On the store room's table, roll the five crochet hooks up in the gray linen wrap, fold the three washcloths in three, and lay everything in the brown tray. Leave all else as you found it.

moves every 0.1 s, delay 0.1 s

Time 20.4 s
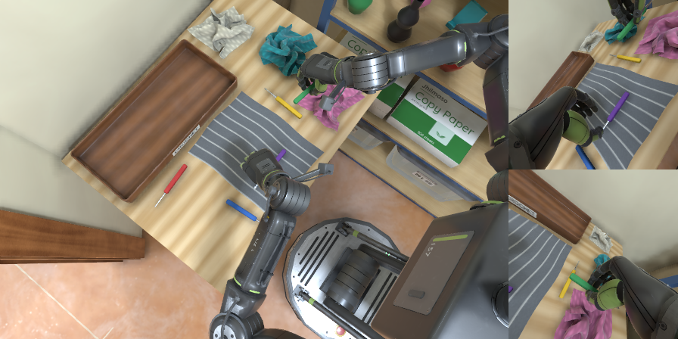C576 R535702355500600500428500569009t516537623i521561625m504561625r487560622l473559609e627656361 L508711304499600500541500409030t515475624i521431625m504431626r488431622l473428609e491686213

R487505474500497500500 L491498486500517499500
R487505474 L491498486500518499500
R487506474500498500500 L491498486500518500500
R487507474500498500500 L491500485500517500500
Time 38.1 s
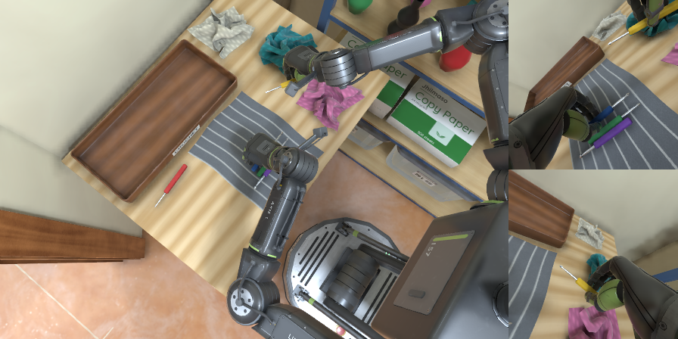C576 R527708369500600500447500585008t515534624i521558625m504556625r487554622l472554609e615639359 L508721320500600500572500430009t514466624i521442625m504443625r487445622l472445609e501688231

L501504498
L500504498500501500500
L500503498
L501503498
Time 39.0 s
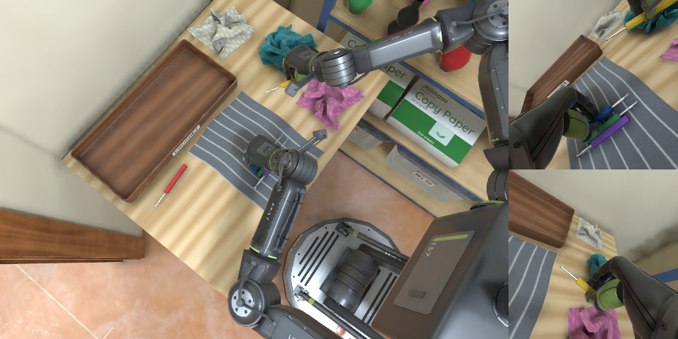C576 R527708369500600500447500585008t515534624i521558625m504556625r487554622l472554609e615639359 L508724320500600500571500430008t514465624i521441625m504443625r487445622l472445609e501689230

Lt500502500i500498500m500498500r500498500l500498500
Lt500504500i500496500m500496500r500496500l500495500
Lt500507500i500493500m500491500r499486501l500490500
Lt500508500i500494500m500493500r500490499
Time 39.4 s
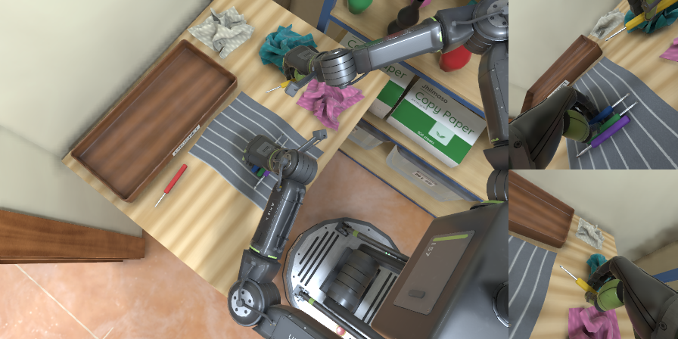C576 R527708369500600500447500585008t515534624i521558625m504556625r487554622l472554609e615639359 L508724320500600500571500430013t515467624i521438625m504440625r487442622l472442609e501689230

Lt500508501i500497500l500492500
Lt501507501l500495500
L500498499t501508501i500499500m500498500r500499500l500495500
L500494499
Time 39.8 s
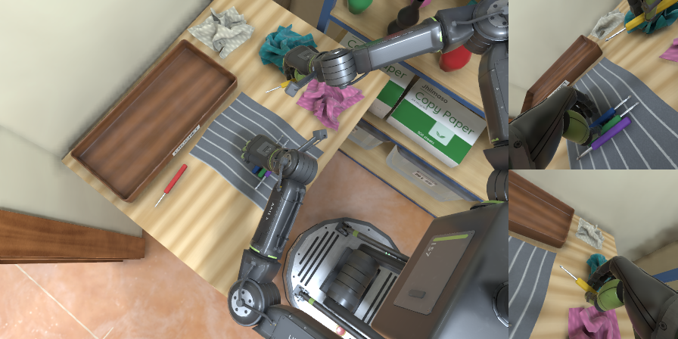C576 R527708369500600500447500585008t515534624i521558625m504556625r487554622l472554609e615639359 L508724320500600500571500430024t515472624i521434625m503434625r487433621l472433609e501689230

L500493499t500503500
Lt500497500
hold
Lt500496500
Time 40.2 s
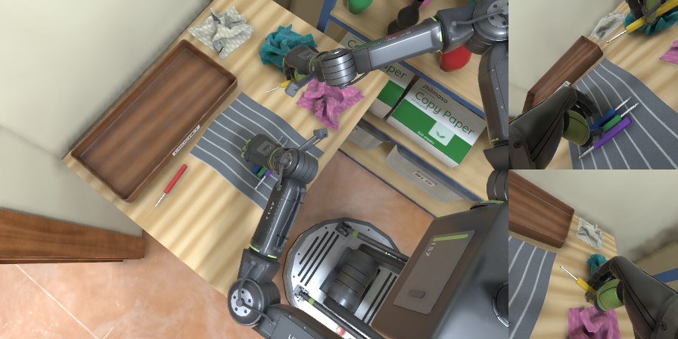C576 R527708369500600500447500585008t515534624i521558625m504556625r487554622l472554609e615639359 L509722320500600500571500430029t515476624i521433625m503432625r487433621l472430609e501689230

hold
hold
L499492498t499500500r500499500
L498486497t500501500i500499500l500499500
L497481497
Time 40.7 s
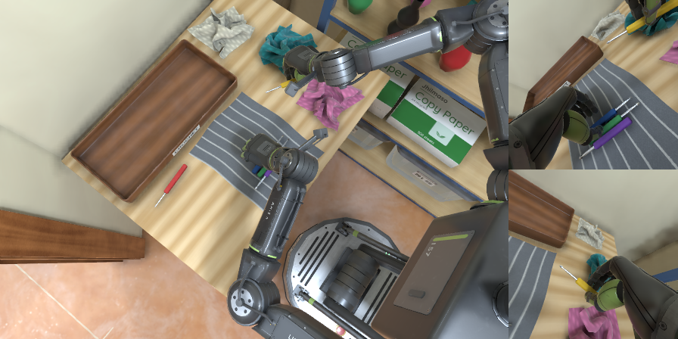C576 R527708369500600500447500585008t515534624i521558625m504556625r487554622l472554609e615639359 L508721320500600500571500430026t515474624i521433625m503432625r487432621l472430609e501688230

L495480496t500501500
L488482493
L481486491500499500500
Rt499510497m501497499r500497498 L475491489500498500500
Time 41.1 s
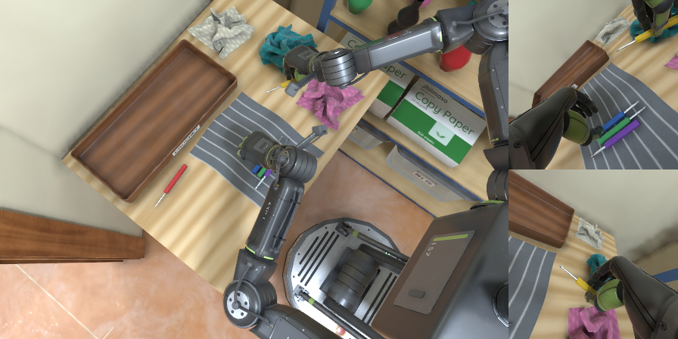C576 R527708369500600500447500585008t515534624i521558625m504556625r487554622l472554609e615639359 L504713318500600500571500430028t515475624i521432625m503432625r487432622l472429609e498685229

L471493489500497500500e489492488
L469494489500497500500
R500499498 L468494489500497500500
R499498493500498500500 L468496489500497500500
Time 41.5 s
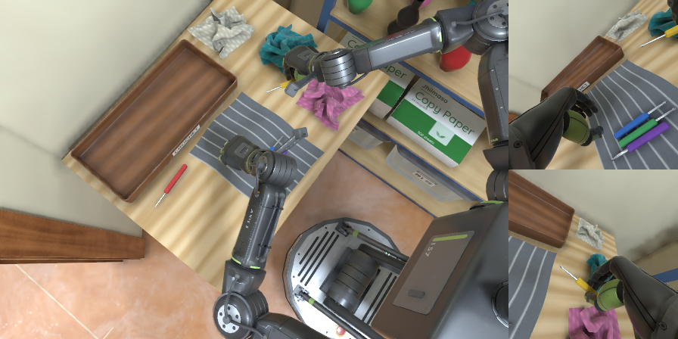C576 R527708368500600500447500585008t515534624i521558625m504556625r487553621l472554609e615640359 L493711315500600500574500432028t515475624i521432625m503432625r487432622l472429609e494682225

R498499488500497500500 L466496489500496500500
R496499483500496500500r501499500 L466497489500496500500
R495499480500494500500 L466497490501497500500
R495499478500493500500 L467498490500497500500
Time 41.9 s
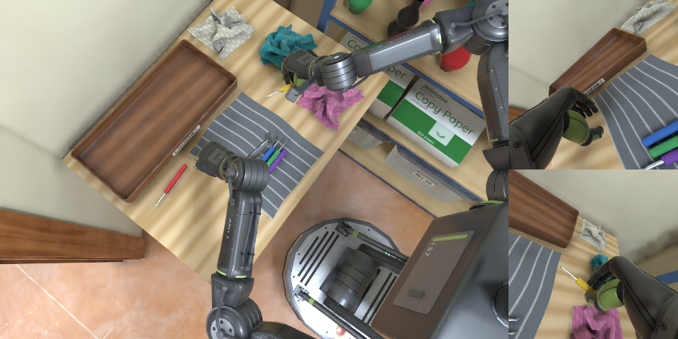C576 R526708363500600500443500582008t515534624i521558625m505556625r487554622l472554609e613639359 L477709310500600500577500437028t515475624i521432625m503432625r487432622l472429609e491680219

R495500476500493500500 L467498491500496500500
R494500474500493500500 L468499492500496501500
R493500472500493500500 L469501492500497501500
R492501471500492500500 L472504494501497500500
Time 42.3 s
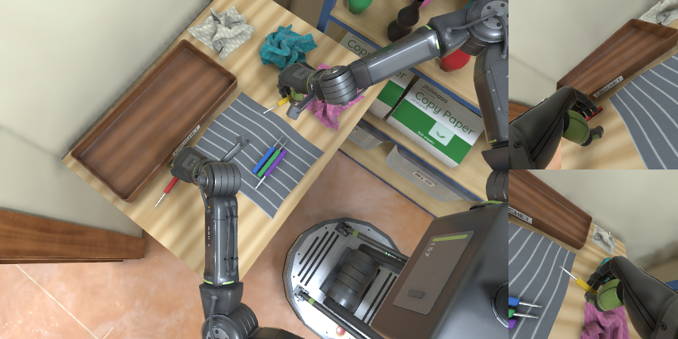C576 R524708355500600500436500577008t515534624i521558625m505556625r487554622l472554609e611639359 L465709307500600499580500440028t515475624i521432625m503432625r487432622l472429609e490679217

R492502470500492500500 L475507495501497500500
R492502470500492500500i500495499r500497499e485496496 L478508497
R493502470500492500500e483498495 L481508497500498501500
R492502470500492500500e483500495 L484507498
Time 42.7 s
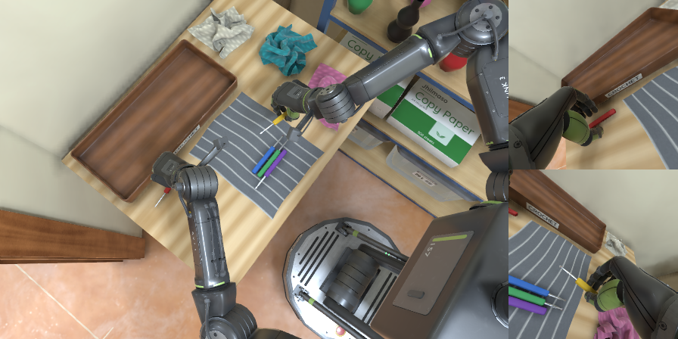C576 R520710342500600500427500569008t515534624i521558626m505556625r487554622l472554609e606639357 L453712306500600500582500443028t515475624i521432625m503432625r487432622l472429609e489678217

R492504470500493500500 L488507498500499500500
R493506472500493500500 L493503499
R494508474500494500500 L498500499
R494510476500494501500
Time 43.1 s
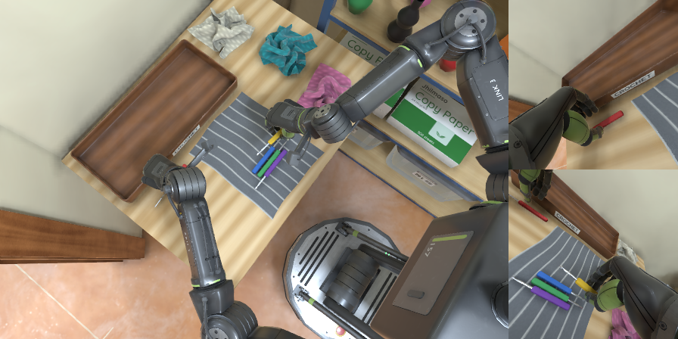C576 R516712329500600500419500559008t515534624i521558626m505556625r487554622l472554609e597640355 L447715305500600500583500445028t515475624i521432625m503432625r487432622l472429609e490678218

R494510478500495501500
R495510480500496500500
R496509483500496500500
R497508486500497500500
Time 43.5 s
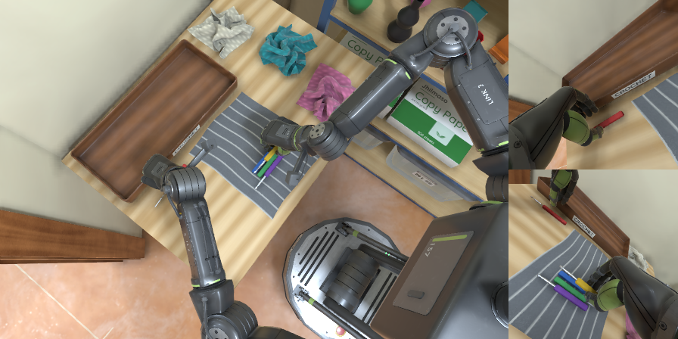C576 R514716321500600500416500554008t515534624i521558626m505556625r487554622l472554609e592642353 L448715305500600500583500445028t515475624i521432625m503432625r487432622l472429609e490678218

R498507489500498500500
R499504493
hold
hold
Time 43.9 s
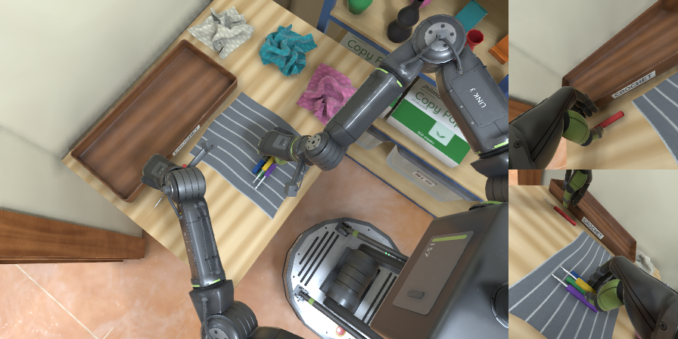C576 R513720316500600500414500551008t515534624i521558626m505556625r487554622l472554609e589644352 L447715305500600500583500445028t515475624i521432625m503432625r487432622l472429609e490678218

Ri499494498
hold
hold
hold
R501499501
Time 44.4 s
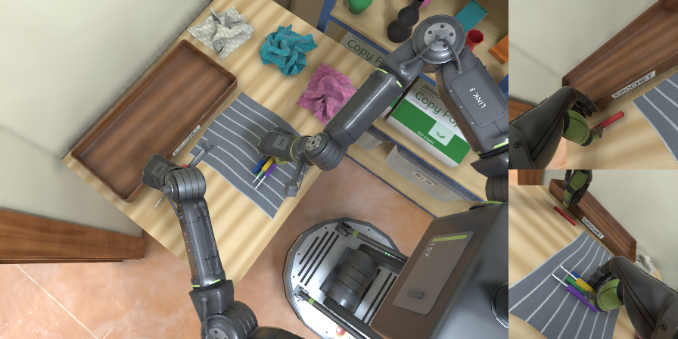C576 R513720316500600500414500551008t515534624i521558626m505556625r487554622l472554609e589644352 L447715305500600500583500445028t515475624i521432625m503432625r487432622l472429609e490678218

hold
hold
hold
L501501499501500501500
R501501499 L501504499501500502500t500499500i500501500r500501500l500501500
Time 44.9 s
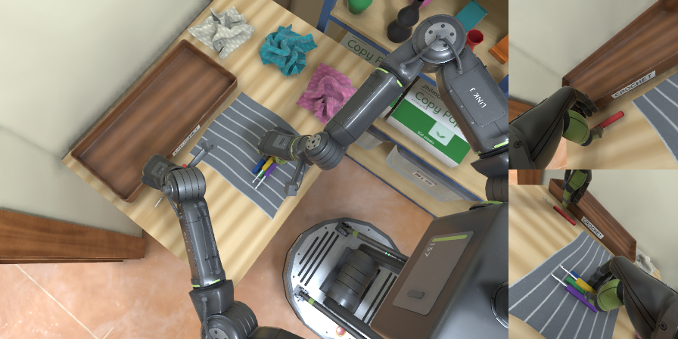C576 R513720317500600500414500551008t515534624i521558626m505556625r487554622l472554609e589644352 L447715305500600500583500445028t515475624i521432625m503432625r487432622l472429609e490678218

R501502499 L500507498502500503500m501501500
R501503499 L500508498502500503500m501500500e500504496
R501503499 L500509499502500502500t500495499i500503499m500501500l500501500e500503496
R501504499 L500509500502500502500t500499500i500501500
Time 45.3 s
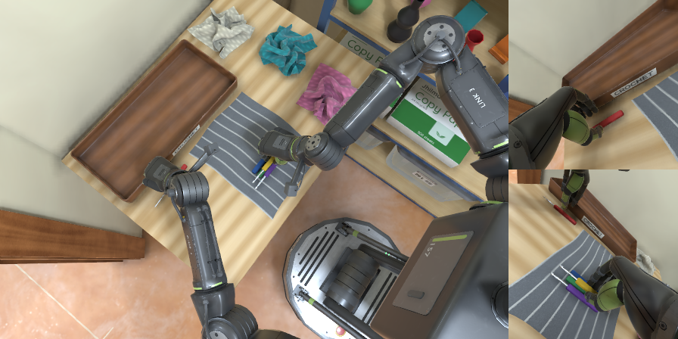C576 R513721316500600500414500551008t515534624i521558626m505556625r487554622l472554609e589645352 L447719305496600503583505445026t515474624i521433625m504433625r487433621l472430609e490680215

R501504499 L500511499501499502500
R500504499 L501511499
R501504500 L501510499
R501503500 L501508499
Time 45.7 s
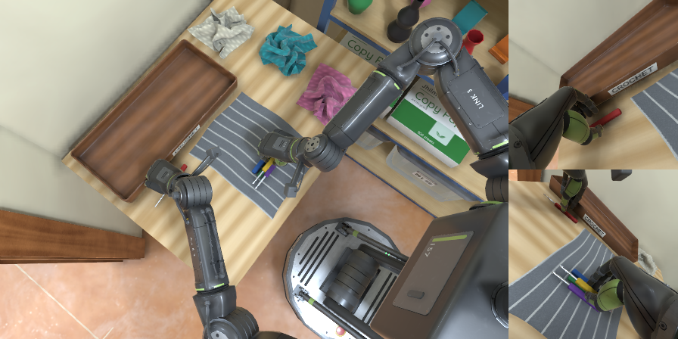C576 R513723316500600500414500551008t515534624i521558626m505556625r487554622l472554609e588646352 L447723305494600504584507446024t515472624i521434625m504433625r487433621l472431609e490682215

R501502499 L501508499
R500502499 L501507500
L500503500
hold
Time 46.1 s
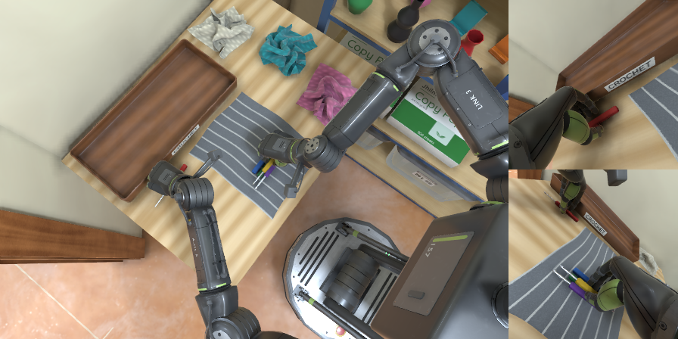C576 R513725316500600500414500551008t515534624i521558626m505556625r487554622l472554609e588647352 L447726305494600504584508446024t515473624i521434625m504434625r487433621l472431609e491684215

Lm501499501
hold
hold
Rt499505499i500497499m500499500r500499499 Lt500495500i500505500m500506500r500505500l500506500
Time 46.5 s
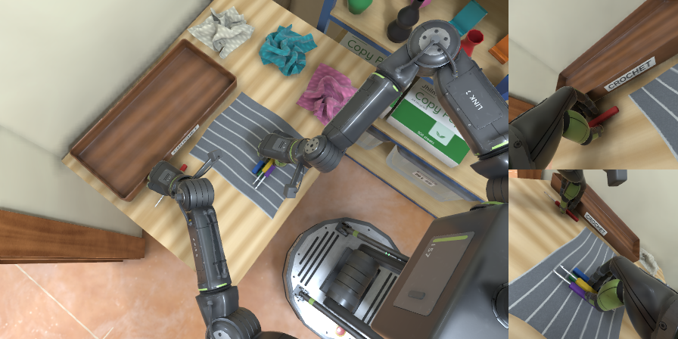C576 R513725316500600500414500551008t515534624i521558626m505556625r487554622l472554609e588647352 L447726305493600504584508446024t515473624i521434625m504434626r487433621l472431609e491684215

Rt501500500i500500501m500499500r500499500
Rt500498500i500502500m500502500r500502500l500502500 Li500506500m500506499r500505500l501506500
Rt500496500i500504500m500504500r500505500l500505500 Lt500495500i500506500m500506500r500505500l501506500
Rt499494499i500510499m500510499r501508499l500512500 Lt500495500i500506500m500506500r500505500l500506500
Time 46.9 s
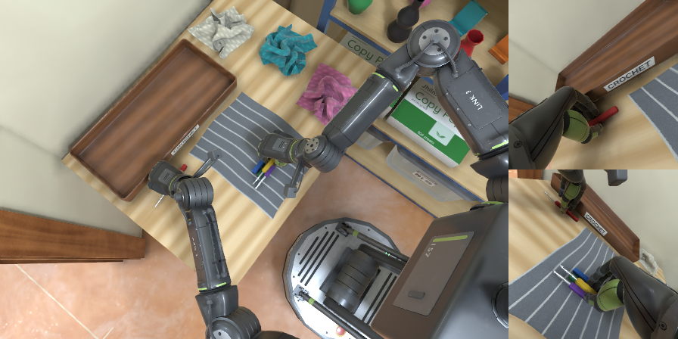C576 R513725316500600500414500551013t516531624i521560626m504558625r487556622l472555609e588647352 L447726305494600504584507446014t515470625i521440626m504441625r487439622l473438609e491684215

Rt499494500i500508499m500508500r500509500l500510500 Lt500494500i500506500m500505500r500505500l500505500
Rt500498500i500505499r500508500l500508500 Lt500498499i500506499m500501499r500505500l500506500
Rl500505500 Lt500494498i500502499m500502499r500508500l500506500
Lt501490497i500504498m500503498
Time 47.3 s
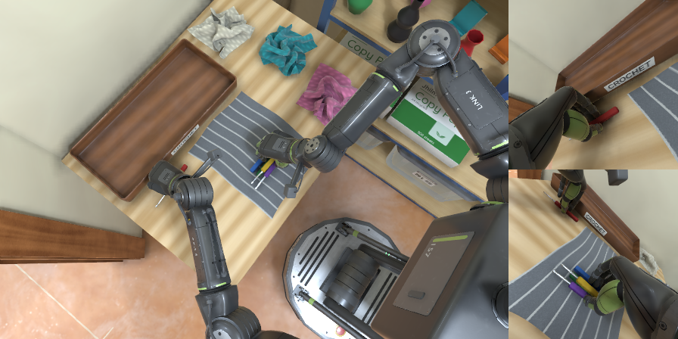C576 R513725316500600500414500551025t515526624i521566625m504566625r487565622l472566609e588647352 L447726305494600504584507446010t515469625i521444626m504443626r487444622l472444610e491684215

Rt500501500 Lt501485496i500505498m500504499r501502499
R501497499t500499500i500502501m500502500r500502500l501502500 Lt501485496i500506498r501503499
R501493499 Lm500503499
R501492500i500501500 Lr500502499
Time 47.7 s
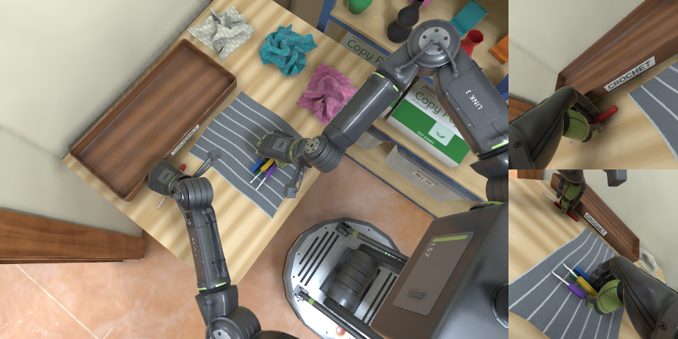C576 R513723316500600500414500551026t515527624i521568626m504567625r487567622l473569609e588647352 L447726305494600504584507445008t515467625i521444626m504445626r487447622l472448609e491684215

Ri500499500l500501500 Lr500502499
Lt500487496
hold
hold
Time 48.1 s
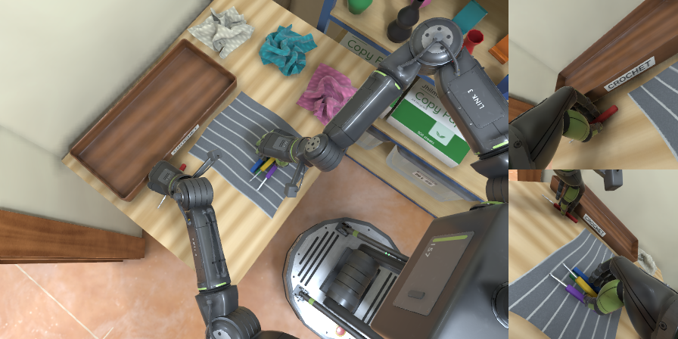C576 R513723316500600500414500551026t515526624i521567626m504568625r487568622l473570609e588646352 L447726305494600504584507445008t515467625i521444626m504445625r487446622l472448609e491684215

hold
hold
hold
hold
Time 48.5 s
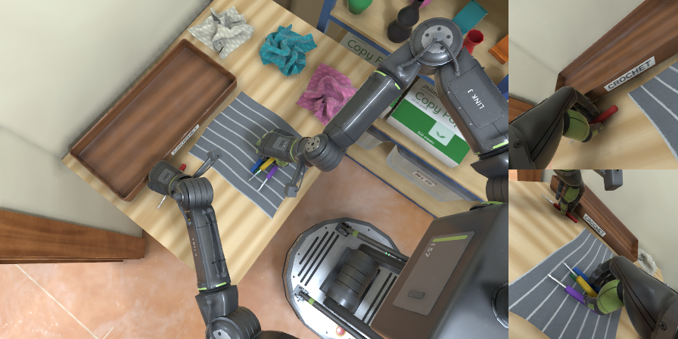C576 R513723317500600500414500551026t515526624i521567626m504568625r487568622l473570609e588646352 L447726305494600504584507445008t515467625i521444626m504445625r487446622l472448609e491684215

hold
hold
hold
hold
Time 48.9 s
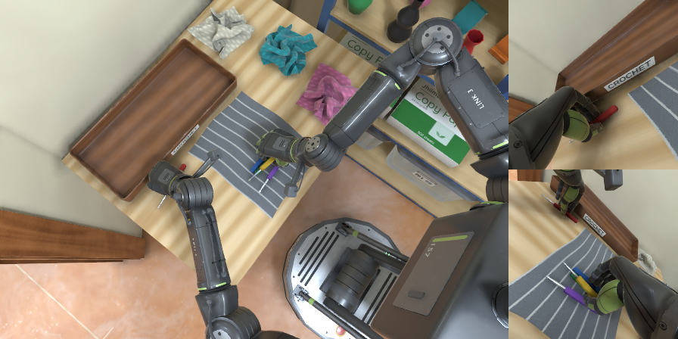C576 R513723317500600500414500551026t515526624i521567626m504568625r487568622l473570609e588646352 L447726305494600504584507445008t515467625i521444626m504445625r487446622l472448609e491684215

hold
hold
hold
hold
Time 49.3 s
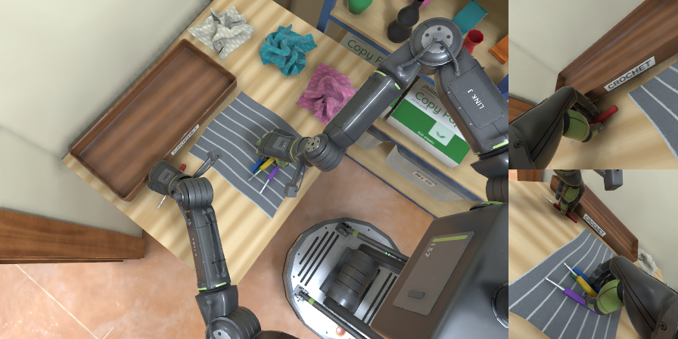C576 R513723316500600500414500551026t515526624i521567626m504568625r487568622l473570609e588646352 L447726305494600504584507445008t515467625i521444626m504445625r487446622l472448609e491684215

hold
hold
hold
Lt499487496r501503499
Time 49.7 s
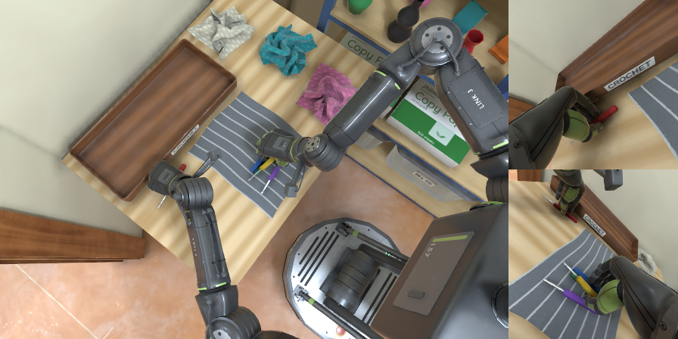C576 R513723316500600500414500551026t515526624i521567626m504568625r487568622l473570609e588646352 L447726305494600504584507445008t515467625i521444626m504445625r487446622l472448609e491684215

hold
hold
hold
hold
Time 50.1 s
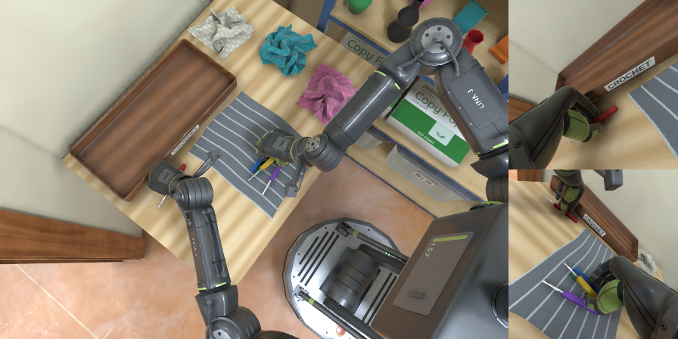C576 R513723317500600500414500551026t515526624i521567626m504568625r487568622l473570609e588646352 L447726305494600504584507445008t515467625i521444626m504445625r487446622l472448609e491684215

R501494499t500499500i500501500 L501496499
R501489500t500498500i500502500m500501500r500502500l500502500 L501491499
R502484501 L502484499
R503482502t500498500i500502500m500502500r500502500l500502500 L503481498
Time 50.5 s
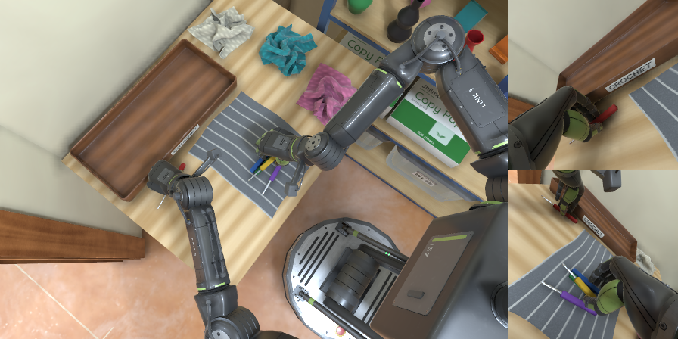C576 R513720317500600500414500551028t515525624i521568626m504568625r487569622l473571609e589645352 L447724305494600504584507446008t515467625i521444626m504445625r487447622l472448609e491683215

R506482506 L507480498500501500500
R509484511500501500500t500499500i500502500m500502500r500501500l500501500 L511481498
R512488517500502500500t500499500i500501500l500501500 L516484500499502499500
R514491520500502500500t500499500i500501500r500501500l500501500e519493506 L521487503498503498500
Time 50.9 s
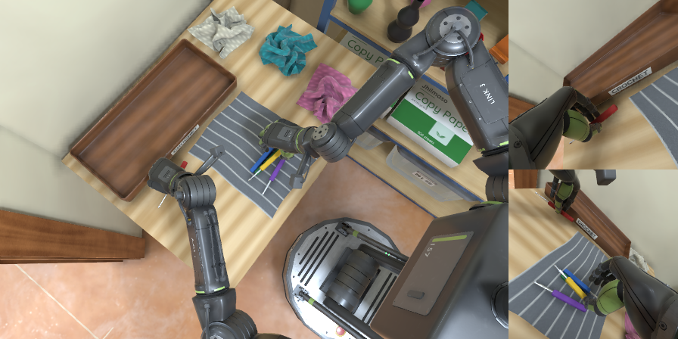C576 R516713321500600500415500553032t515524624i521571626m504570625r487571622l473572609e596640354 L451716304495600503583506444008t515467625i521444626m504445625r487447622l472448609e489681214

R515494522500503500500l500501500 L525489504498504497500
R516495523500504500500t500499500i500501500m500501500r501501500l500501500 L527490504498504497500
R517496523500504500500 L528492504499504498500
R516496524500504500500t500499500r500501500l500501500 L529494505499504498500
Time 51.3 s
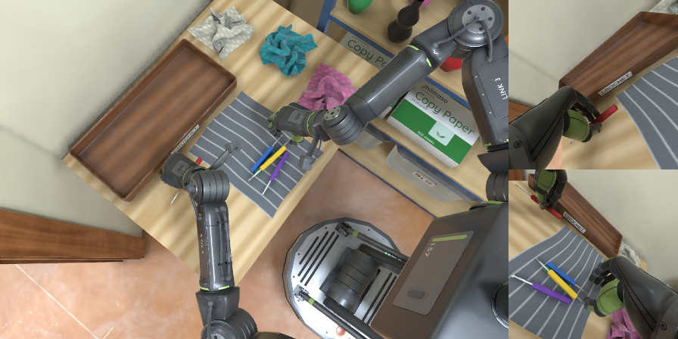C576 R523711331500600500418500557033t515523624i521571626m504571625r488572622l473573609e606639358 L462712306498600501579502439008t515467625i521444626m504445625r487447622l472448609e490680215

R516496524500504500500 L530496505499504498500e501498506
R516496523500504500500t500498500i500501500m500501500r500501500l500501500 L530497505499503499500
R516496521500505500500l500501500 L530498505500503500500
R516496520500505500500i500501500m500502500r500502500l500502500 L531499506500503500500
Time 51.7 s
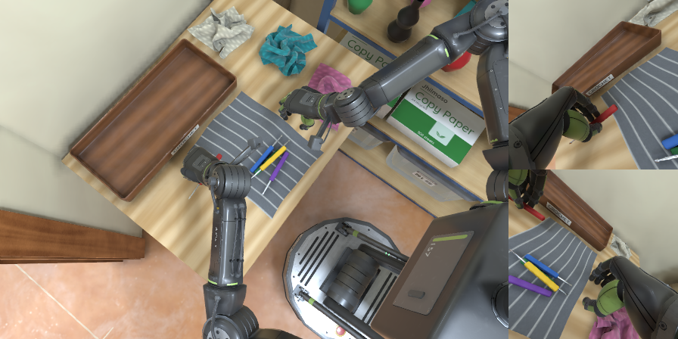C576 R530709342499600499422500562036t515521624i521572626m504572625r488573622l472574609e616639360 L475711309500600500576500435008t515467625i521444626m504445625r487447622l472448609e490681217

R515496519501505500500i500501500m500501500r500501500 L530500506
R514496518501505499500t500499500i500501500m500501500r500502500 L530500506500502499500
R513497516500506499500i500501500r500501500 L529501506500503499500
R511497514500506500500t500498500i500501500m500501500l500501500 L526501506500502500500
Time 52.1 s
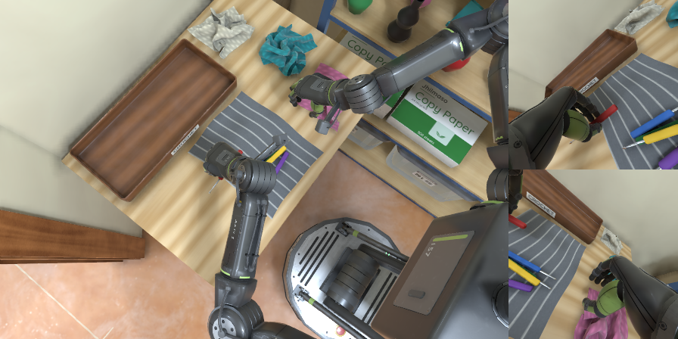C576 R535708349500600500426500567037t515521624i521573626m504573625r488574622l472576609e622640360 L486712312500600500574500433008t515467625i521444626m504445625r487447622l472448609e492682220

R509498511500505500500e509498500 L526501507500502500500
R508498508500504500500 L525502506t498488496i499507497m501504498r501503498
R505498504 L523502505500501500500
L521503505500501500500
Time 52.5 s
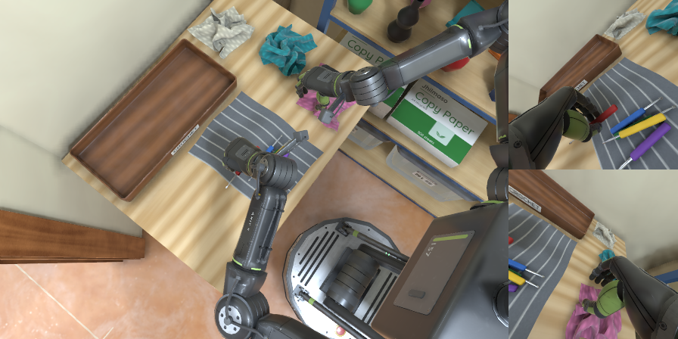C576 R539708354500600499431500572040t515519624i521574626m504574625r488575622l472577609e627640360 L498713315500600500573500431008t515468625i521444625m504445625r488447621l472448609e496685226

L519503505500501500500m500503499r500501499
L517503504500501500500
L514502504
R500498499 L512502503
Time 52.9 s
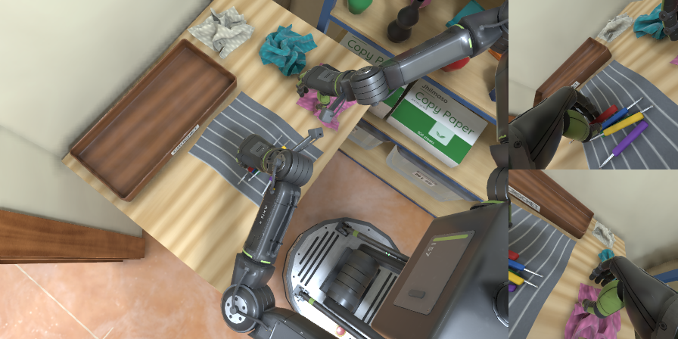C576 R539708354500600500431500572040t515519624i521574626m504574625r488575622l472577609e627640360 L506715318500600500572500430008t515467624i521444625m504445625r488446621l472448609e499686229

L507501501
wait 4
R500499498
L499499498
hold
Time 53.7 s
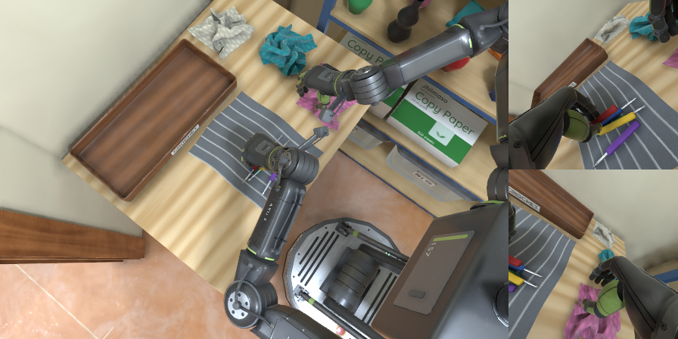C576 R539708354500600500431500572040t515519624i521574626m504574625r488575622l472577609e627640360 L507715318500600500572500430008t515467624i521444625m504445625r488446621l472448609e499687230

hold
hold
L500500501
L500502503
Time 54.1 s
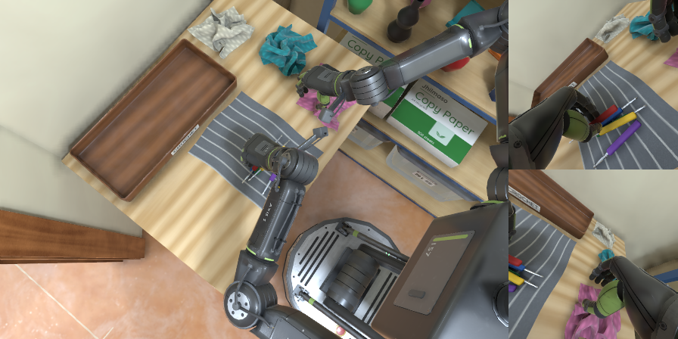C576 R539708354500600500431500572040t515519624i521574626m504574625r488575622l472577609e627640360 L507716318500600500572500430008t515467624i521444625m504445625r488446621l472448609e499687230

L500504504
L500506504
L500508504t500488497i500506498m500504498r500501499e502500503
L500509503e501500502
